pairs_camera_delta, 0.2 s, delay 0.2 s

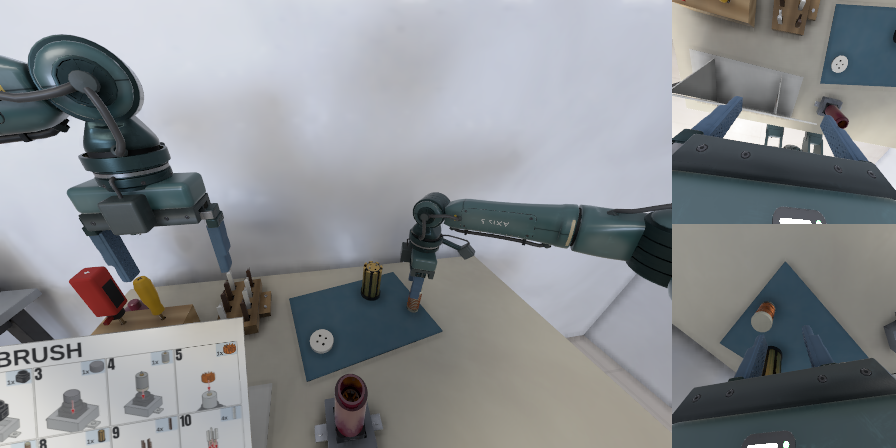R 195 152 561, -1 87 49, -24 48 -85, 50. L -214 57 302, 0 87 49, 99 -8 13, 110. Base. Head -9 29. Camera 530, 0 -87 -49

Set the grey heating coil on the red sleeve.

R: position x=+22 y=-10 z=+31 rotation rx=+0.5 ry=+6.4 rz=+3.6 | L: position x=+0 y=+0 z=+0 | base forward=+0 left=+0 turn_left=+0.0
